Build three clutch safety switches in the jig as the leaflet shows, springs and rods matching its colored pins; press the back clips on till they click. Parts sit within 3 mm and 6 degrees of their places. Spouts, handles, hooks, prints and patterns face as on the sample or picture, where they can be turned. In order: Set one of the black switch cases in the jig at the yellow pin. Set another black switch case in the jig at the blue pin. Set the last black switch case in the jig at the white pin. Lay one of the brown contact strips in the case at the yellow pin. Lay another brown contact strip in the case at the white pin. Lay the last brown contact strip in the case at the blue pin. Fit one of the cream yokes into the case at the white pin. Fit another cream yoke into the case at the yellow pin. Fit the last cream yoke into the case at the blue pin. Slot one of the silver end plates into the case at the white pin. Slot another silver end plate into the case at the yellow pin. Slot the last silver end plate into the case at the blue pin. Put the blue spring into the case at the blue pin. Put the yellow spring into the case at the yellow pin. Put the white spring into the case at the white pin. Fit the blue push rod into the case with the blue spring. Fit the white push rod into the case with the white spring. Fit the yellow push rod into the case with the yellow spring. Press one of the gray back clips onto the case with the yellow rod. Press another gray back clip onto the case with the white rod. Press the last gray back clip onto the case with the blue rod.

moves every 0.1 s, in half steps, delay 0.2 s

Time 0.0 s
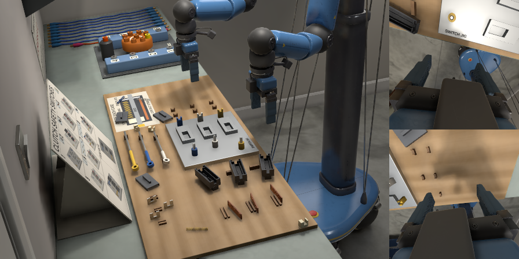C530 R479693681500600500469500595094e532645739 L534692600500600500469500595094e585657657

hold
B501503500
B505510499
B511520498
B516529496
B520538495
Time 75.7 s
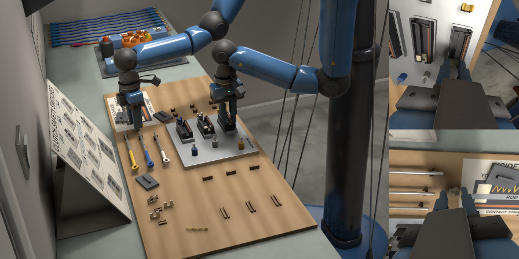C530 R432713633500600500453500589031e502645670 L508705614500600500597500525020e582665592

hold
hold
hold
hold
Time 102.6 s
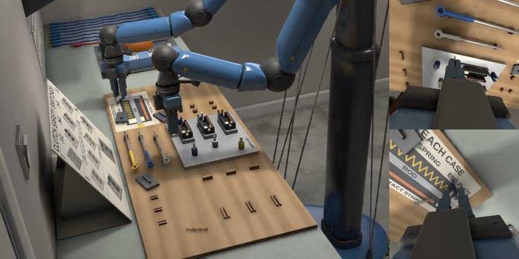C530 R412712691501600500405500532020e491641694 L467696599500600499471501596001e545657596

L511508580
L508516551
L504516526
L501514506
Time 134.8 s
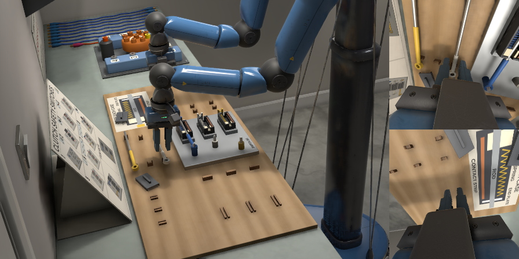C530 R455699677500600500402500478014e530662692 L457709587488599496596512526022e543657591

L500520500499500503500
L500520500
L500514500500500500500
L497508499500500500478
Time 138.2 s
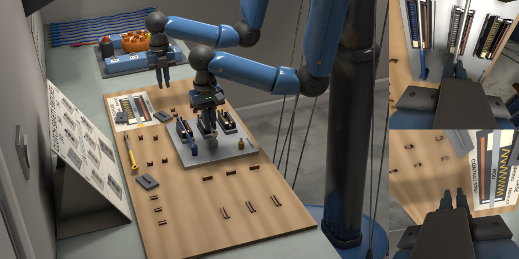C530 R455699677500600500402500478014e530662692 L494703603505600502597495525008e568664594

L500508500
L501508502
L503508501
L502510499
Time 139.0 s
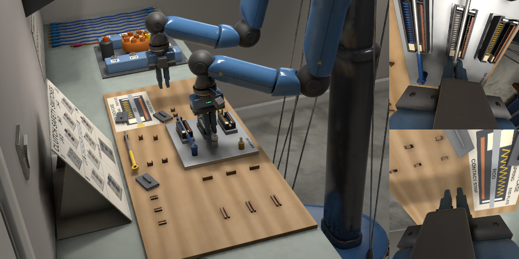C530 R455700677500600500402500478014e530662692 L494707603505600502597495525008e569664594

L500504500
hold
hold
L500502500500500500510
L500502500500500500508
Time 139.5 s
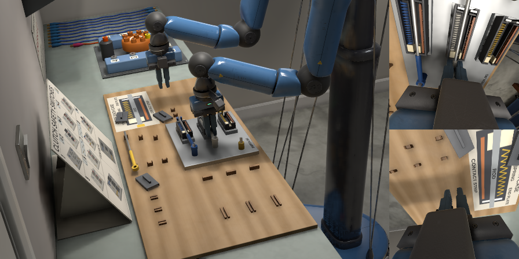C530 R455700677500600500402500478014e530662692 L494708603505600501597495525008e569664594

hold
hold
L500500500
hold
hold
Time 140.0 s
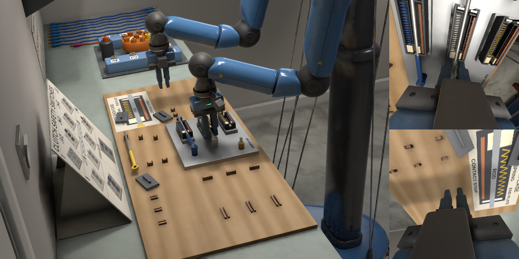C530 R455700677500600500402500478014e530662692 L494708603505600501597495525016e569664594

L500498500
L500494500
L500488500
L496480500
L489472497
L470470492499500503506
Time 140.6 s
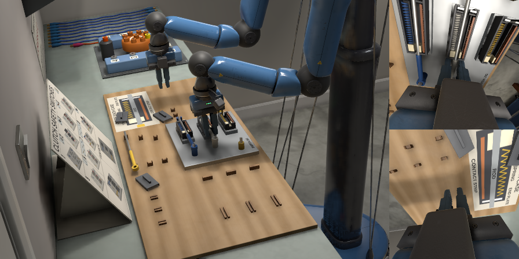C530 R455700677500600500402500478014e530662692 L494707603505600501597495525016e568664594

L442476486
L419486481
L398498477499500503500
L387504475498500504500
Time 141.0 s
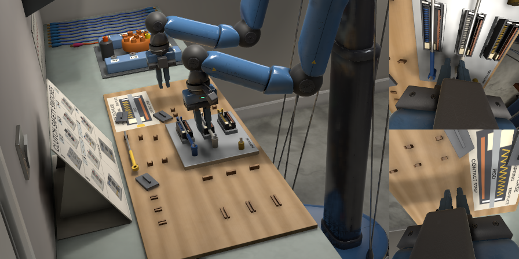C530 R455699677500600500402500478014e530662692 L482701601504600501597496525022e557662594

L386504473498500504500
L386504473499500505500
L386504473500500507500
L394506475499500505500
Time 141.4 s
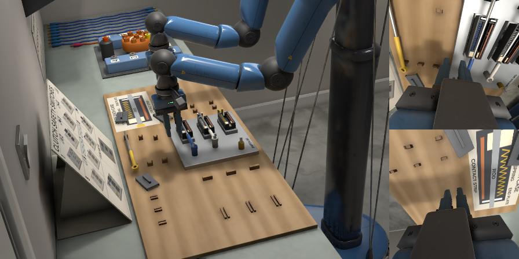C530 R455700677500600500402500478014e530662692 L457702595502600500597498525022e535653593

L405512478499500505500
L426518481
L452520489
L475520497499500503500
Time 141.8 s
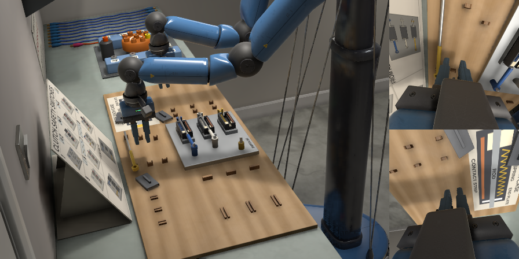C530 R455700677500600500402500478014e530662692 L436705590499600500597501526022e516638591

L492516498
L500510500
hold
hold
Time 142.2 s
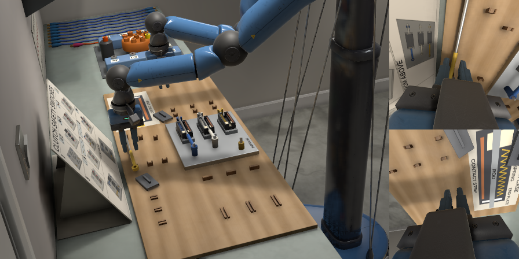C530 R455700677500600500402500478014e530662692 L433708589498600499597502526022e512634591

hold
L500502500
L500506500
L500510500
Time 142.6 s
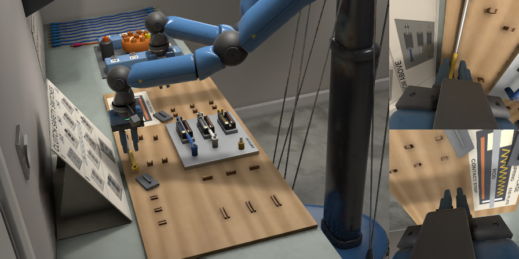C530 R455700677500600500402500478014e530662692 L433709589498600499597502526022e512634591

L500514500
L502518499
L502518499
L500514500
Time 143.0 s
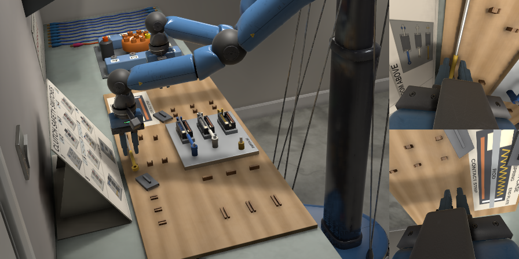C530 R455700677500600500402500478014e530662692 L433712589498600499597502526022e511633591

L498508501500500500478
hold
hold
L503500501
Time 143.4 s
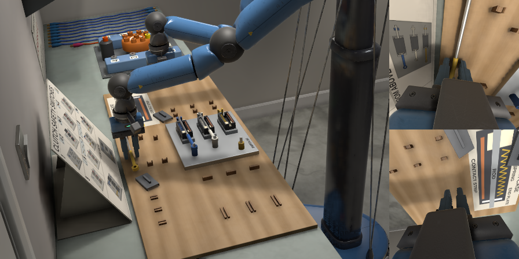C530 R455700677500600500402500478014e530662692 L432714589498600499597502526022e510631591

hold
hold
R500498500500500500503
R500494500
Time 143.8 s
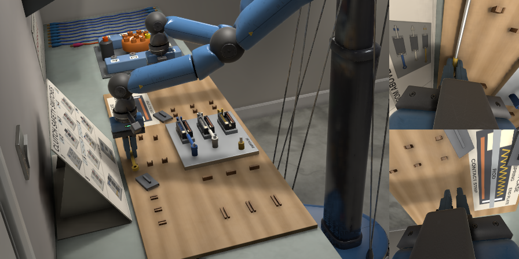C530 R455700677500600500402500478014e530662692 L433714589498600499597502526009e510631591

R501488497500498500500 L500496500
R500486488500494500500 L500490500
R499490475501490502500 L500482500
R497506453501480502500 L500468500
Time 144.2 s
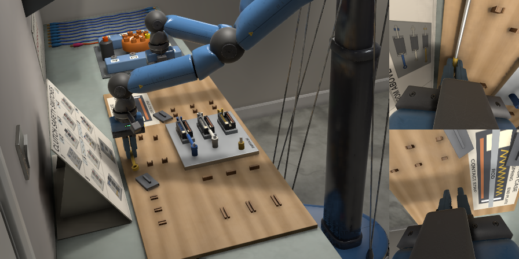C530 R455697675500600500403500475017e530662692 L433713589498600499597502526009e510632591

R496522435500472500500 L504456500
R496534423499466498500 L518452503
R495540421499466498500 L537456508501500502500
R497538437500474500500 L565470515499500503500
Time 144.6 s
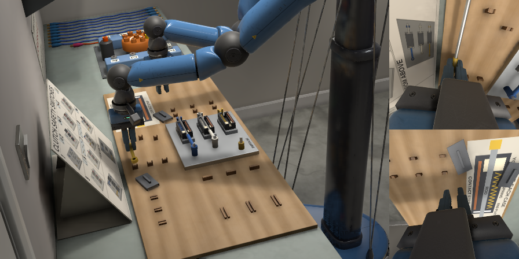C530 R454703660500600500411501454017e527661688 L435703590497600499597503526009e515637591

R498530454498480501500 L587484520499500505500
R500522477498488501500 L605492523497500507500
R501514490 L620498526497500507500
L627500529498500508500
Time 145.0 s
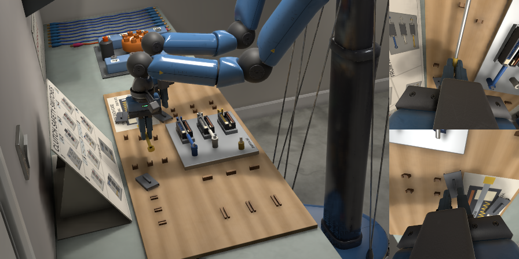C530 R453709652501600500418501443017e525660684 L452700593493600498596507526009e535652593

R500500500 L627502529498500508500
L626502527499500505500
L625502525499500505500
L623504526498500508500
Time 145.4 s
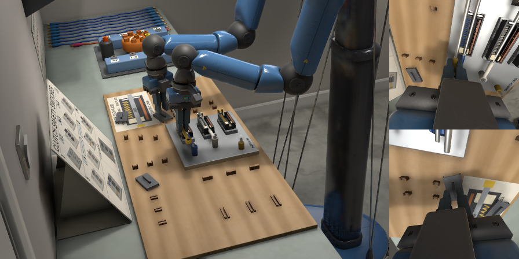C530 R453710652500600500418500443017e525660684 L479700599487599496596514525009e564663594

L619506527498500508500
L599508522499500505500
L576510518499500503500
L544512511499500503500
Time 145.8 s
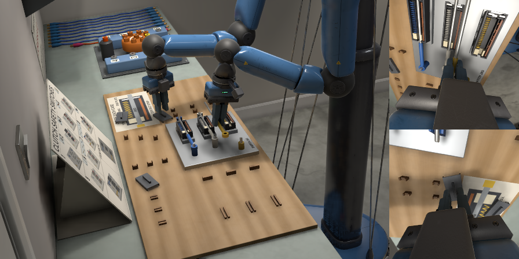C530 R453710652500600500417500444017e525660684 L507701605481598495595520525009e591664590

L519512505
hold
L500502500
R500500500500498500500
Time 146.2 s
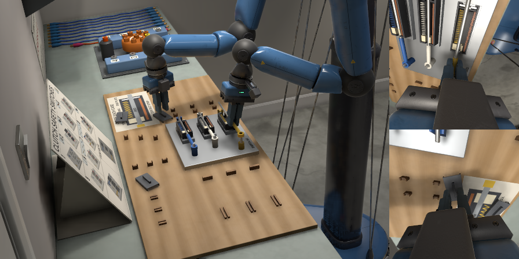C530 R453710651500600500417500444017e525660684 L511703606480598494594521525009e598663588

hold
hold
hold
L500500500
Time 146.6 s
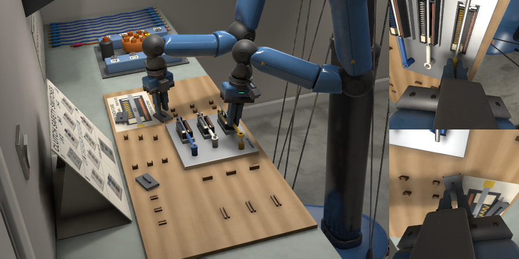C530 R453710651500600500418500443017e525660684 L511703606480598494594521525009e598663588

L501504502
L501506502
L500508500
L502510499
L502510499
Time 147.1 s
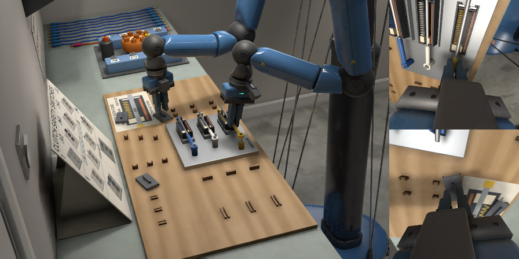C530 R453710651500600500418500443017e525660684 L511704606480598494594521525009e598663588

L500508500
L500508500
L501510502
L501510502
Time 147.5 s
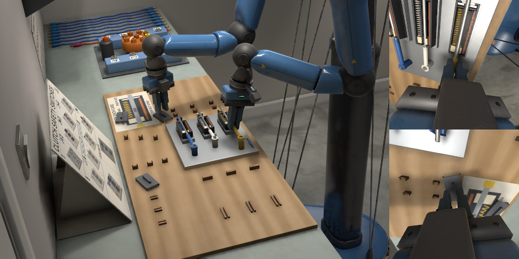C530 R453710651500600500418500443017e525660684 L511706606480598494594521525009e598663587

L500506500
L500504500
hold
hold
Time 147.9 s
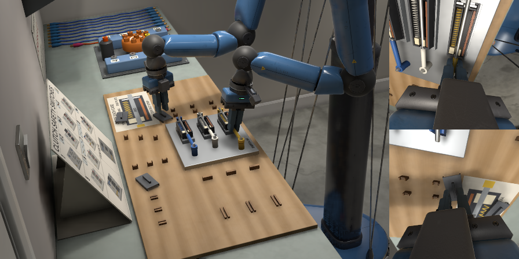C530 R453710651500600500418500443017e525660684 L511708606480598494594521525009e599663587

R500502500 L500500500
R500508500
R500514500
R501518502
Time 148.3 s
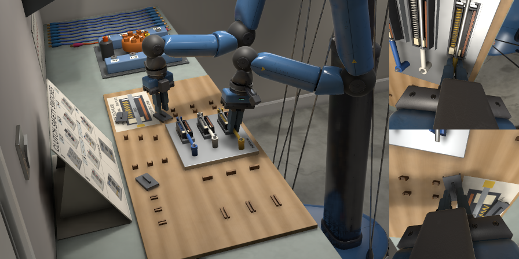C530 R453710651500600500418500443017e525660684 L511708606480598494594521525009e599663587

R500516500
R500512500500500500483 L500500500502500499510
L500500500502500499508
L500500500500500500500
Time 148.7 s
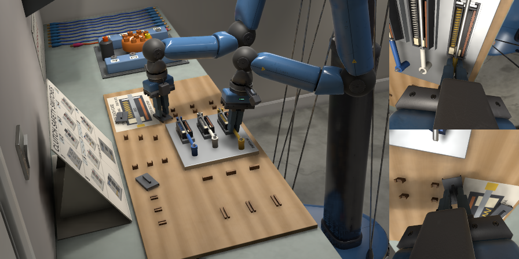C530 R453714652500600500418500443017e526660685 L511708606480598495594521525009e598663587

hold
hold
hold
hold
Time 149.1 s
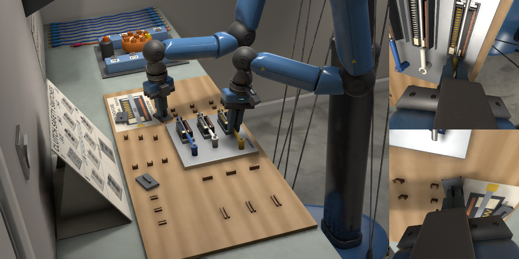C530 R453714652500600500418500443005e526660685 L511708606480598495595521525017e598663587

hold
R500496500 L500498500
R500490500 L502492499
R500482500 L500484500
R500468500 L496472498
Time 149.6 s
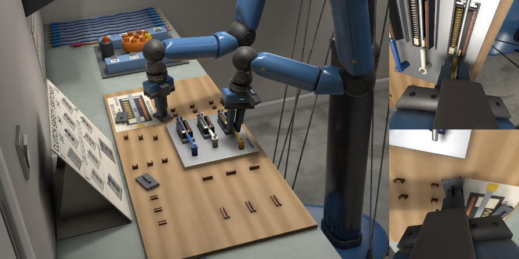C530 R453713652500600500418500443005e526660685 L511707606480598495595521525017e599663587

R502456499 L491462493
R509448495500502500500 L475462482501496497500
R521448488502504499500 L457470467501492495500
R544460476502508499500 L434486449501490495500
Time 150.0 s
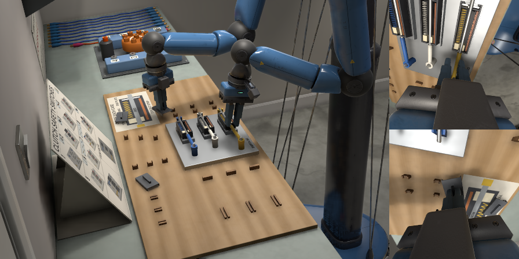C530 R454704651500600500418500443005e525660684 L508700604481598495594520526017e595664589

R568476462500512500500 L417498435502488492500
R591490450500516500500 L408504429502486492500
R605496442499520498500 L406506428502486492500
R610500439497522499500 L406506428502486492500
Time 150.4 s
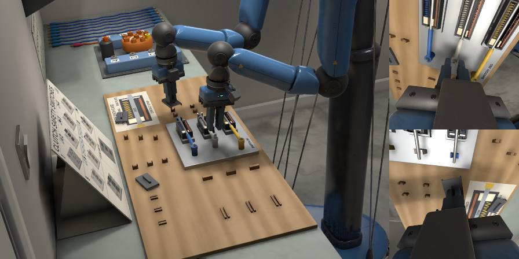C530 R468698643499600501413500451005e533662684 L491699591487599495593514535017e575665593

R610502439496520500500 L406504428503486493500
R609502441497520499500 L405506427503486493500
R603504443499520498500 L405506427503486493500
R585508451501516497500 L406508428503486493500
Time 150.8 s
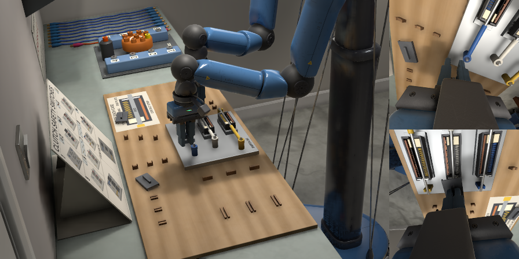C530 R492698630499600499406499465005e544664687 L470700575494600497589507545017e551660588

R563512465502512496500 L411510432501486495500
R537512480 L428516445502488496500
R515510491499502498500 L446522460502492496500
L466528478
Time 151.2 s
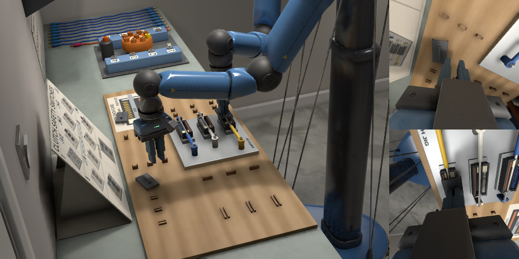C530 R506700622500600501403500474005e546664687 L451703560499600500584501554017e529648580

L486530492498498501500
R501500502 L497524499
L501516502
hold
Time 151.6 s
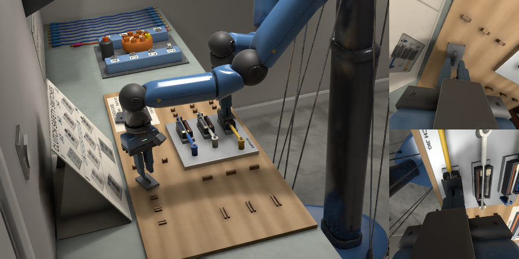C530 R507701622500600500403500474005e547664687 L447709557500600500583500556017e524643577

hold
L498500501
hold
hold
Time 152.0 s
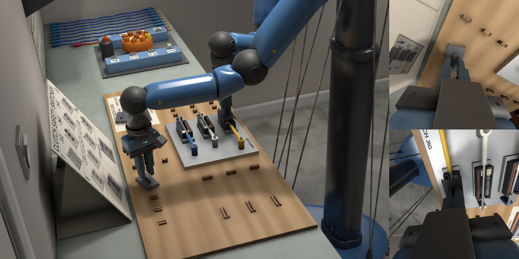C530 R507701622500600500403500474005e547664687 L447710557500600500583500556017e524643578

R500502500
R501504502
R501508502497500499500
R500510500
R498512501
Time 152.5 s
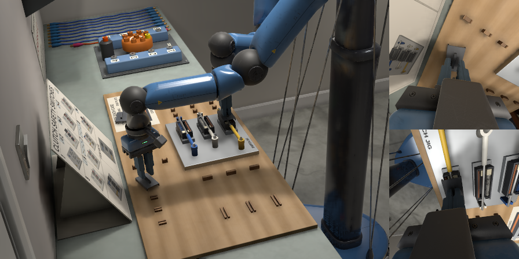C530 R507702622500600500403500474005e547664688 L447710557500600500583500556017e523643578

R501514502
R500516500
R500520500
R500524500
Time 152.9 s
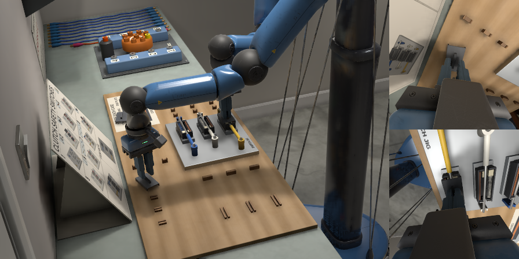C530 R507704622500600499403500474005e547664688 L447710557500600500583500556017e523643578

R500528500
hold
hold
hold
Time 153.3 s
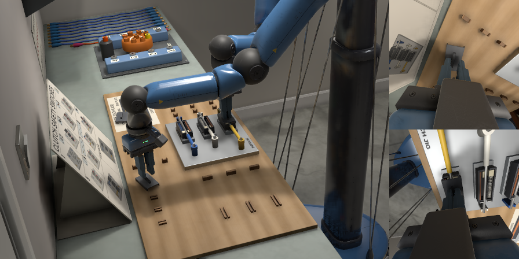C530 R507704622500600499403500474005e547664688 L447710557500600499583500556017e524643578

hold
hold
hold
hold
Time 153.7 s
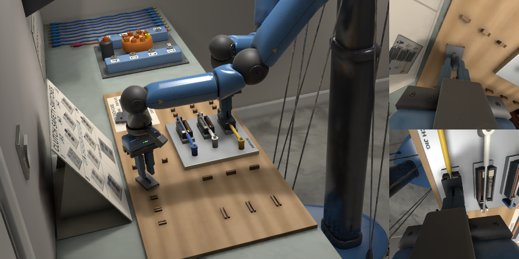C530 R507704622500600499403500474005e547664688 L447710557500600499583500556017e524643578

hold
hold
hold
hold
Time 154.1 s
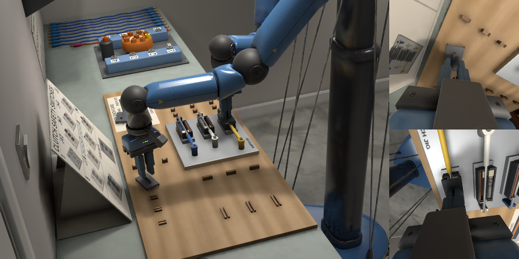C530 R507704622500600499403500474005e547664688 L447709557500600499583500556017e524643578

hold
hold
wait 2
R500516500
R501506502
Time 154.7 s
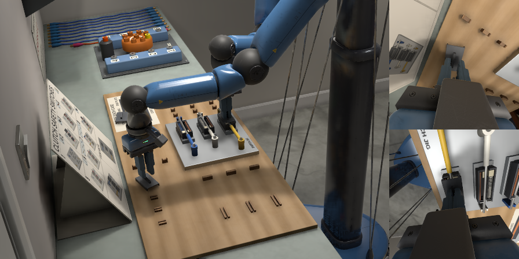C530 R507704622500600499403500474005e547664688 L447709557500600499583500556017e524643578

R500500500
R500496500
hold
R500496500
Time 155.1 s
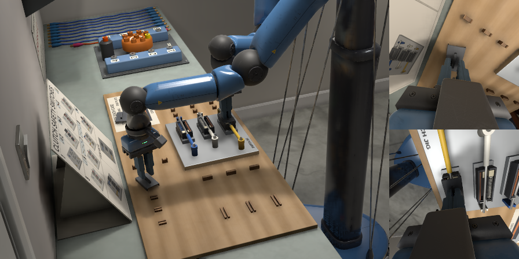C530 R507704622501600499403501474005e547664688 L446710557500600500583500556017e524643578

hold
hold
L500504500
L500508500
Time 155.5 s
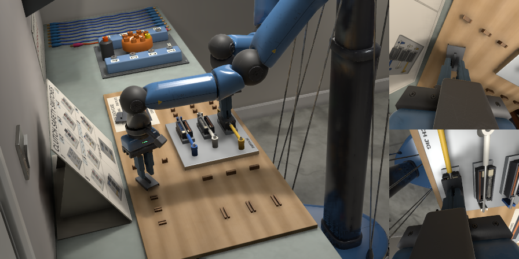C530 R507703622501600499403500474005e547664688 L447710557500600500583500556017e524643578

L500514500
L502518499
R500502500 L503516501
R502504499500500500510 L500512500500500500484
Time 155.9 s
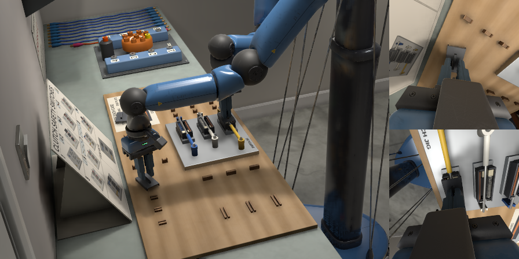C530 R507703622501600499403501474005e547664688 L447712557500600500583500556017e523643578

R502504499500500500508
hold
hold
hold
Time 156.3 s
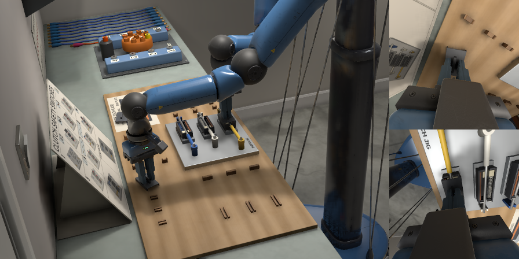C530 R507704622501600499403501474013e547664688 L447714557500600500583500556017e523642577

hold
hold
hold
R500498500 L501498502
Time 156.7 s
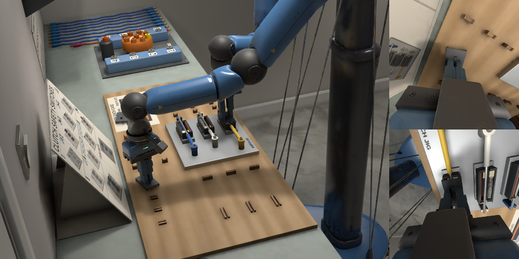C530 R507704622501600499403501474015e547664688 L447714557500600500583500556005e523643577

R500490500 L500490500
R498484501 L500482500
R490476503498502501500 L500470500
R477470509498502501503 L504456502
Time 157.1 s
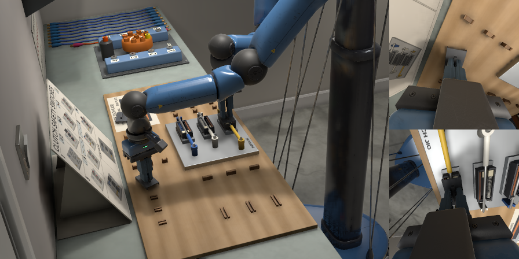C530 R507702622501600499403500474013e547664688 L447712557500600500583500556005e523643578

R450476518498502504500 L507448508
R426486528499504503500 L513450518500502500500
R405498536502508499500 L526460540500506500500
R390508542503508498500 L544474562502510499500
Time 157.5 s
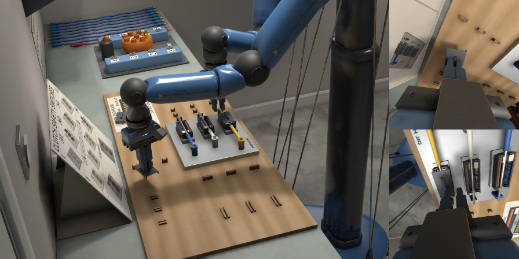C530 R496697626499600497403499476016e544664686 L448701559499600499583501555006e526645579

R384512544503508498500 L559488583501514497500
R384510544503508501500 L569498596499516498500
R385510546501508502500 L575502602500516500500
R385510546501508502500 L576500604502516499500
